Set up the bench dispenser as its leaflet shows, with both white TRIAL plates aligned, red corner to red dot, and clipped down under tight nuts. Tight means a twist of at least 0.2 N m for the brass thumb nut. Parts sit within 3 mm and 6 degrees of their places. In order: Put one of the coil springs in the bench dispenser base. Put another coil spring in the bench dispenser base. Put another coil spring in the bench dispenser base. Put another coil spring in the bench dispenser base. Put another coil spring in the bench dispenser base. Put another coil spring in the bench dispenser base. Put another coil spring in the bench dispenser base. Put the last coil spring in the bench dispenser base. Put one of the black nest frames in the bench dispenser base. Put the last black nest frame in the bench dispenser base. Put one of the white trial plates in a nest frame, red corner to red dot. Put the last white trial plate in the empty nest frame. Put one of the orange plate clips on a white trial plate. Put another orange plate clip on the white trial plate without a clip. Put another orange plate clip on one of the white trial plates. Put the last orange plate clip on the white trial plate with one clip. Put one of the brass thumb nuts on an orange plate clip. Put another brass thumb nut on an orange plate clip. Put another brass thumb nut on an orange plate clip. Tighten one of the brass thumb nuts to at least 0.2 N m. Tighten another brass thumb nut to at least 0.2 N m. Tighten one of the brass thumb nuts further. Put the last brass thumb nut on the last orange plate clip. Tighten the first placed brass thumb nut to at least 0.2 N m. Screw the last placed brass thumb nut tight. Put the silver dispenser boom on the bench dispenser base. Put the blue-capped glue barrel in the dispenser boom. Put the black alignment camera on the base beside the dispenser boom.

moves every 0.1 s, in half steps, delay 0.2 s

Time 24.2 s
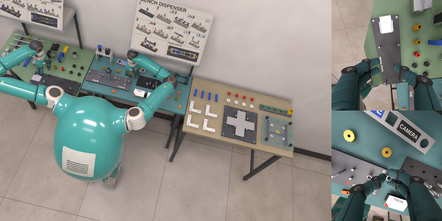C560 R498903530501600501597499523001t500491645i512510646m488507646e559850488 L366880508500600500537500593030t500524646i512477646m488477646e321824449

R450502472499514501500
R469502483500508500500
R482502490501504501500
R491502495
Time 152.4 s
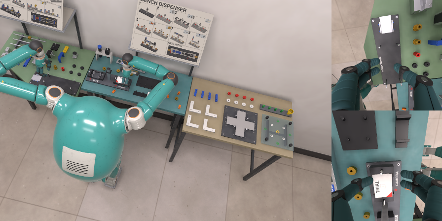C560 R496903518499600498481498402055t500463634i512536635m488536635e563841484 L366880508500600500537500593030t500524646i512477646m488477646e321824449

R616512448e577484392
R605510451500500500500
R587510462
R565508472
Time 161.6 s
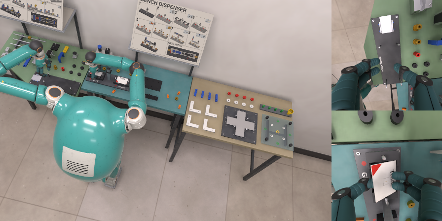C560 R440909534504598520519480596021t500480628i512518630m488517630e509846502 L366880508500600500537500593030t500524646i512477646m488477646e321824449

R498504496t500497501i500502500m500502500
R500504494497500500500t500499500i500501500m500501500
R500504494t500498500i500501500m500501500
R498504496497500500500t500497500i500502501m500502501
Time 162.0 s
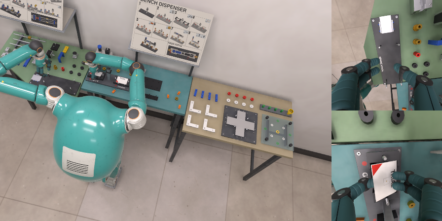C560 R439909534504598519519480596024t500478629i512519630m488519630e508846502 L366880508500600500537500593030t500524646i512477646m488477646e321824449

R500504494t500494501i500505501m500505501
R500504494497500500500t500496500i500503501m500503501
R498504496496500502500t500493501i500507501m500508501
R498504496t500497500m500506501
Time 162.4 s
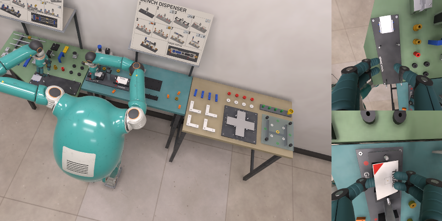C560 R439909533504598518519482596031t500474630i512522630m488522630e509846502 L366880508500600500537500593030t500524646i512477646m488477646e321824449

R500506497497500500500t500495499i500508500m500509500
R500504497t500498500i500508500m500508500
R500504497497500500500t500499500i500508501
Rt500501500m500504501
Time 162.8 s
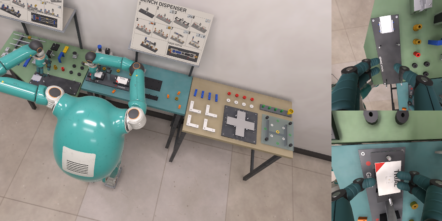C560 R439910532503599516520483597043t500469629i512528630m488529630e509846502 L366880508500600500537500593030t500524646i512477646m488477646e321824449

R501502499497500500500
R501502499i500501501m500501501
Ri500497500m500499501
Ri500495499m500498500
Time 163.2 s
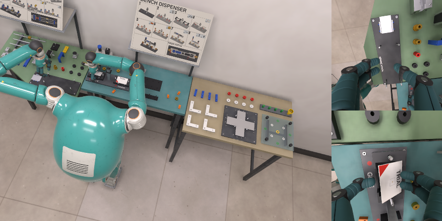C560 R439910531503599515520485597048t500469629i512535631m488534631e509847502 L366880508500600500537500593030t500524646i512477646m488477646e321824449

Rm500497500
Ri500496499m500497499
Ri500496500m500497500
Ri500496500
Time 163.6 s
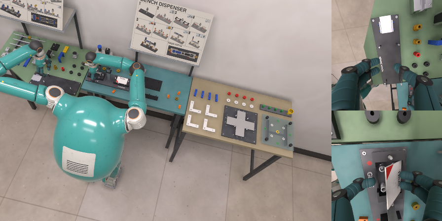C560 R439910531503599515520485597046t500469629i512532631m488532631e509847502 L366880508500600500537500593030t500524646i512477646m488477646e321824449

Ri500496500m500497500
R500502497
Ri500496499m500497499
Rm500497499
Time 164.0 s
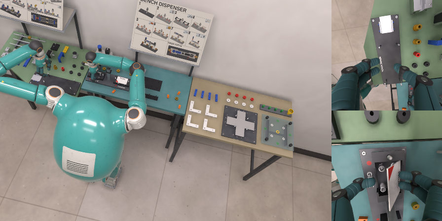C560 R439910531503599515520485597045t500469629i512531631m488531631e509847502 L366880508500600500537500593030t500524646i512477646m488477646e321824449

Ri500495499m500496499
R498500496
R498498493
R497494492
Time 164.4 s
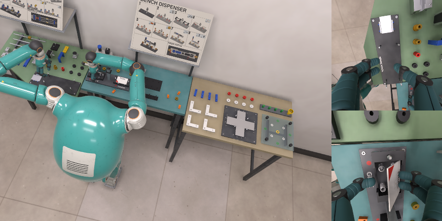C560 R439910532503599515520485597044t500469629i512530631m488531631e509847502 L366880508500600500537500593030t500524646i512477646m488477646e321824449

R496492489m500497499
R498490490i500501500m500501500
R499490492i500503500
R498492493
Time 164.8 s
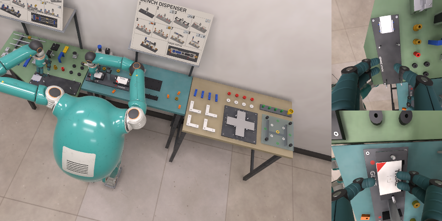C560 R438908530503599515519485597041t500469629i512526630m488527630e509846502 L366880508500600500537500593030t500524646i512477646m488477646e321824449

R498494493
R498496493
R498498493
hold
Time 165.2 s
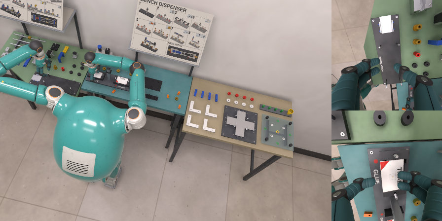C560 R438907528503599514520485597042t500469629i512529630m488529630e509845502 L366880508500600500537500593030t500524646i512477646m488477646e321824449

R500500497
R500500497
hold
hold
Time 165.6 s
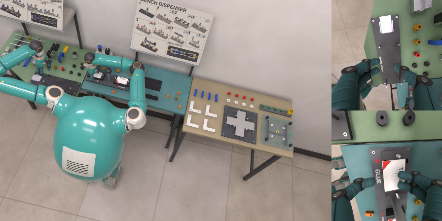C560 R438907527503599515520485597043t500469629i512529630m488529630e509845502 L366880508500600500537500593030t500524646i512477646m488477646e321824449

hold
R500504503503500500500
R501506508507500498500
R502506510510500498500
R501506511513500498500
R502506510513500498500
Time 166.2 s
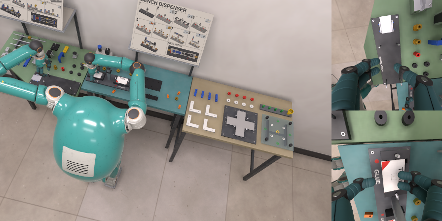C560 R438907528504598517520483597043t500469629i512529630m488529630e509845502 L366880508500600500537500593030t500524646i512477646m488477646e321824449

R502506507510500498500
R502504504
hold
hold
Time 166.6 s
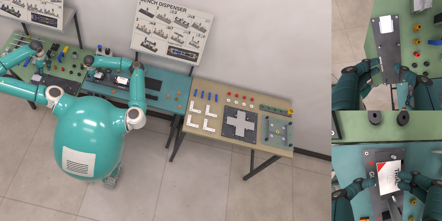C560 R439909530505597525519474595043t500469629i512529630m488529630e509844502 L366880508500600500537500593030t500524646i512477646m488477646e321824449

R500500506
R502500510
R502502510
R503502508
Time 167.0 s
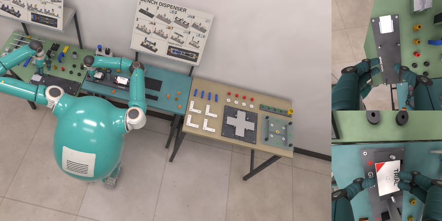C560 R439909531505597526519474595043t500469629i512529630m488529630e508844502 L366880508500600500537500593030t500524646i512477646m488477646e321824449

R502500507
R500500506
R499500504
R500500506
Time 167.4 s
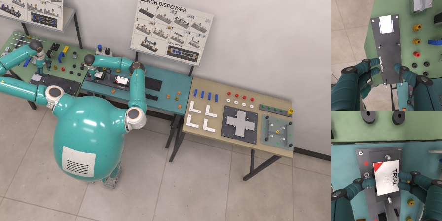C560 R439909533505597526519474595043t500469629i512529630m488529630e509844502 L366880508500600500537500593030t500524646i512477646m488477646e321824449

hold
hold
Rt500502500
hold
R501500501
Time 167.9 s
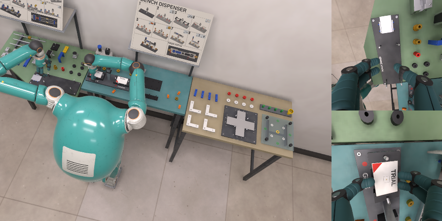C560 R439909533505597525519474595044t500468630i512529630m488529630e508845502 L366880508500600500537500593030t500524646i512477646m488477646e321824449

R500498497t500503500
R500498494
R499496492
R498492490
R498482493t500499500
R500472494
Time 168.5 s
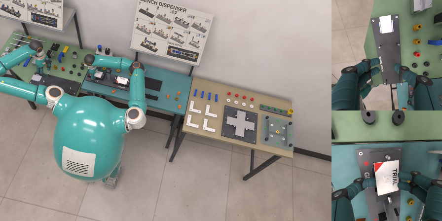C560 R439908532505596526519474595042t500470630i512529630m488529630e509844502 L366880508500600500537500593030t500524646i512477646m488477646e321824449

R500472497
R499478499
hold
R500498500
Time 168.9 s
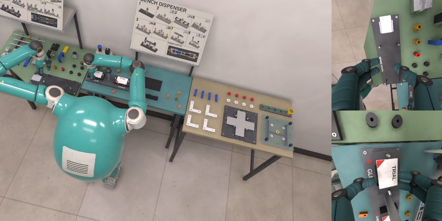C560 R439903531505596526519474595042t500470630i512529630m488529630e509841502 L366880508500600500537500593030t500524646i512477646m488477646e321824449

hold
hold
R501500487500510503500
R504500471502526507500t500501499
R510500450501548511500t500501500i500499501
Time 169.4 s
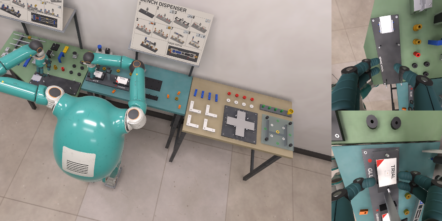C560 R439902531505597526519474595042t500469630i512529630m488529630e509840502 L366880508500600500537500593030t500524646i512477646m488477646e321824449

R516500431497568516500t500503500i500497501m500497501
R531506426491584519500t500503500i500498500m500498500
R548512430489596522500t500503500i500497500m500497500
R564518442486602519500t500502499i500497499m500498499
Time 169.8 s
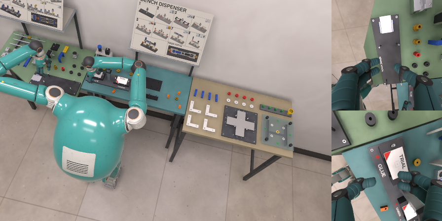C560 R440902520505597524552477582041t500471629i512529631m488528630e512841502 L366880508500600500537500593030t500524646i512477646m488477646e321824449

R577522456484604515500t500506497i500493498m500494498
R579524468485602511500t500503500i500495500m500495500
R575524478486596507500t500502501i500496501
R565522490488582505500t500501502i500498501m500497501
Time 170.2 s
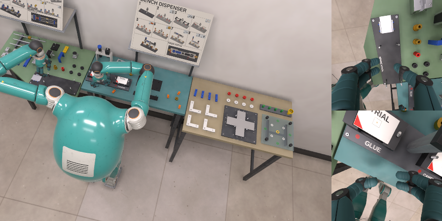C560 R454906507503599511597494525033t500475628i512524630m488525630e527847501 L366880508500600500537500593030t500524646i512477646m488477646e321824449

R551518500490568502500t500502501
R536512505494548500500t500502499i500497499m500497499
R522508506499530499500t500502500i500499500m500499500
R511506502500516500500t500502499i500498499m500498500
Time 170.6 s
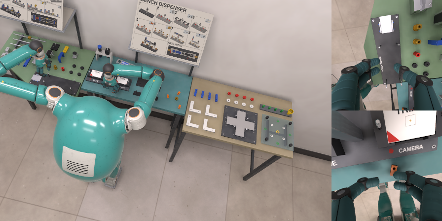C560 R468911504501600501593499462026t500477630i512521631m488520630e541852497 L366880508500600500537500593030t500524646i512477646m488477646e321824449

R507502501500508500500t500500501i500501501m500501501
R504500501500504500500i500501500
hold
hold
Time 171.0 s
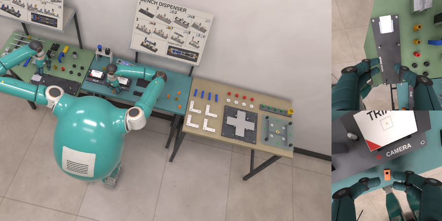C560 R471912504501600500586499448023t500479629i512519630m488519630e545853495 L366880508500600500537500593030t500524646i512477646m488477646e321824449

hold
hold
R501514501
R501528501501498499500
R500528500
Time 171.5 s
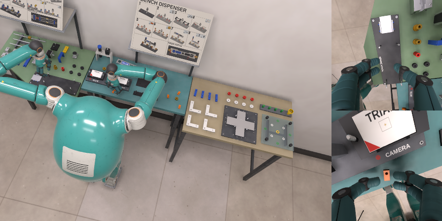C560 R472912504501600500585499448024t500479630i512520630m488520631e545853495 L366880508500600500537500593030t500524646i512477646m488477646e321824449

R500522500t500505500i500496501m500496500
R500512500m500495500
Rt500505500i500495500m500495500
Rt500503500i500495500m500495500
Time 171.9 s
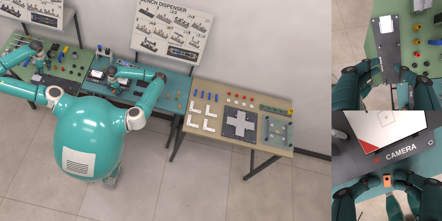C560 R472917505502600500586499448020t500481629i512519631m488518631e545856495 L366880508500600500537500593030t500524646i512477646m488477646e321824449

Rt500502500i500495500m500495500
Rt500502500i500495500m500495500
Rt500498500i500499500m500499500
Rt500500499i500499499m500499499
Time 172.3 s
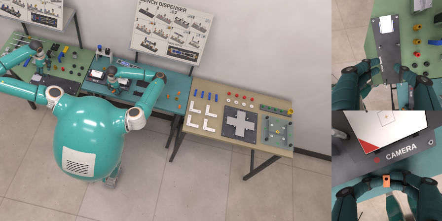C560 R472917504502600500586499448011t500485629i512513631m488513631e545857495 L366880508500600500537500593030t500524646i512477646m488477646e321824449

R500502500
R500490500t500503499i500498499
R496474499500494500500m500499500
R478458494499476501500
R456450493499452501500m500498500
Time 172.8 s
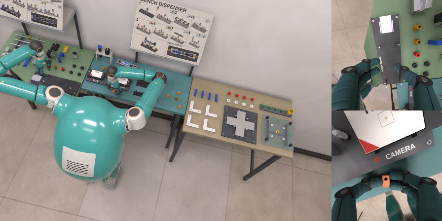C560 R471915504502600500586498450011t500484629i512513630m488512630e544855495 L366880508500600500537500593030t500524646i512477646m488477646e321824449

R432452504500428500500m500498499
R416460516500412500500
R411472531500404500500e411476520
R413480544500402500500
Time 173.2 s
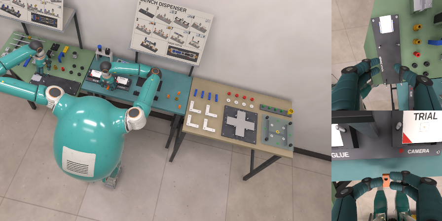C560 R460906505502600501599499489011t500485629i512513630m488512631e536851498 L366880508500600500537500593030t500524646i512477646m488477646e321824449

R420486560500400503500
R429490571500400503500
R439494575501406501500
R449498573503416500500
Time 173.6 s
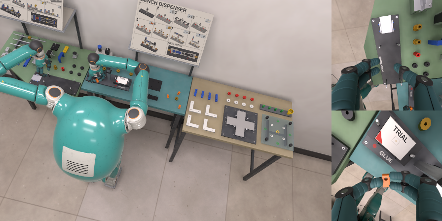C560 R442901516501600501580499560011t500485629i512513630m488512630e517847502 L366880508500600500537500593030t500524646i512477646m488477646e321824449

R463502563501430501500
R472506550501446501500
R482508535501464501500
R489506522503478500500
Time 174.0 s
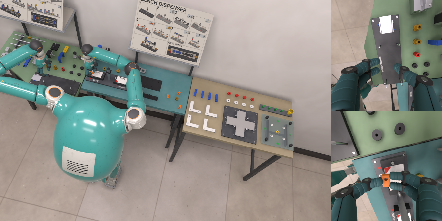C560 R431901532501600501529498596011t500485629i512513630m488512630e499846501 L366880508500600500537500593030t500524646i512477646m488477646e321824449

R495504512503488500500
R496504504501494501500
R497502503
R499500501500498500500
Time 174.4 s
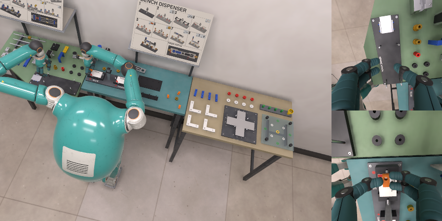C560 R430902535501600502518498598011t500485629i512513630m488512630e496846500 L366880508500600500537500593030t500524646i512477646m488477646e321824449

hold
hold
hold
R497504503497498500500
R496508504494496500500
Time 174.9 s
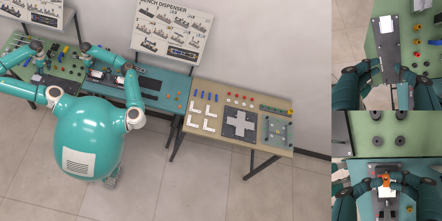C560 R429902535501600502516498599011t500485629i512513630m488512630e496846500 L366880508500600500537500593030t500524646i512477646m488477646e321824449

R497512503
R499514501
hold
hold
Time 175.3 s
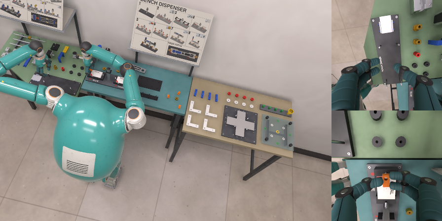C560 R429904535501600500515500599011t500485629i512513630m488512630e494847500 L366880508500600500537500593030t500524646i512477646m488477646e321824449

hold
R500510500
R500518500
R499520499
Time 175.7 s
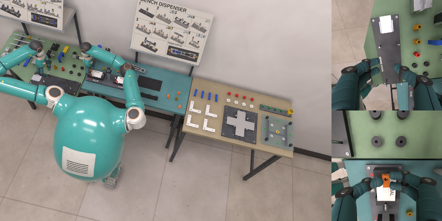C560 R429905535501600500515500599011t500485628i512513630m488512630e494848500 L366880508500600500537500593030t500524646i512477646m488477646e321824449

R500512500t500501500i500499500
R500508500m500499500
Rt500499500i500501500m500501500
Rt500498500i500502500m500502500
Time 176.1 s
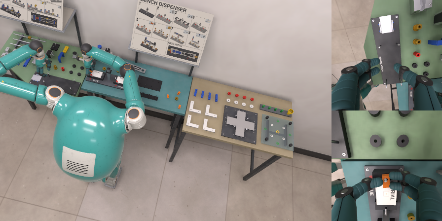C560 R429908535501600500515500599011t500485629i512513630m488512630e494850500 L366880508500600500537500593030t500524646i512477646m488477646e321824449

Rt500496500i500504500m500504500
Ri500504500m500504500
hold
hold
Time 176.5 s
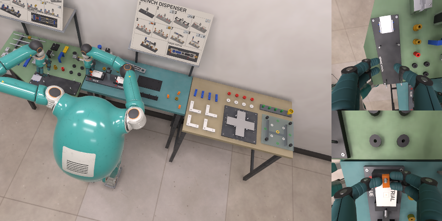C560 R429909535501600500515500599015t500482629i512514631m488514630e494850500 L366880508500600500537500593030t500524646i512477646m488477646e321824449

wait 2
R500498500t500501500i500501500m500501500
R501486499
R504472493500502500500m500501500
R517456475500512500500
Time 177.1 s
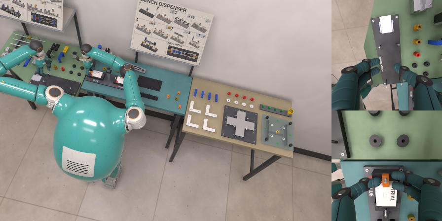C560 R429908535501600500515500599020t500480629i512517631m488517631e494850500 L366880508500600500537500593030t500524646i512477646m488477646e321824449

R532444451500520500500
R555440429500530500500t500499501
R573446415499536499500i500501500m500501500
R590464414499540499500t500499500
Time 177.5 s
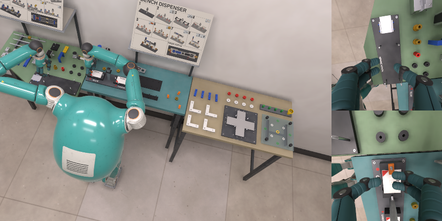C560 R432899530500600500523500597020t500481629i512518631m488518631e501845501 L366880508500600500537500593030t500524646i512477646m488477646e321824449

R604484421499540499500
R618502442497540497500
R628514461497540497500
R632522481499538499500
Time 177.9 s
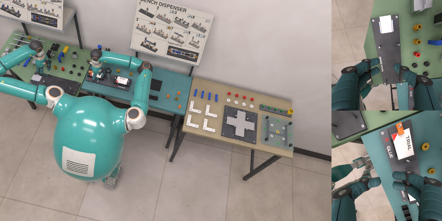C560 R451891511500600501549499587022t500480629i512519631m488519631e524841501 L366880508500600500537500593030t500524646i512477646m488477646e321824449

R633524495499536499500
R632526502499536499500
R633526500499536499500e611504422
R633526498499536499500e605498411
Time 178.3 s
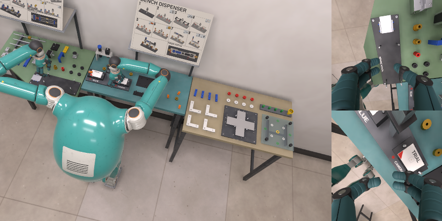C560 R479895506501600501572499569022t500480629i512519631m488519631e552844491 L366880508500600500537500593030t500524646i512477646m488477646e321824449

R632526496500536500500t500499500i500501500m500501500e595494402
R629526496500534500500
R630526498501534499500
R632526499501536499500
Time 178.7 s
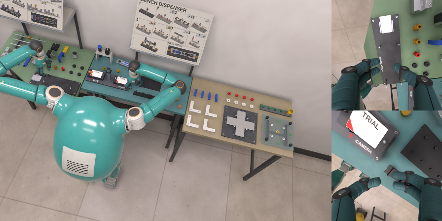C560 R509901505501600501588499547022t500480629i512519631m488519631e575845472 L366880508500600500537500593030t500524646i512477646m488477646e321824449

R630524501500536500500
R626524499500534500500
R620524500501534499500
R603520501501528499500
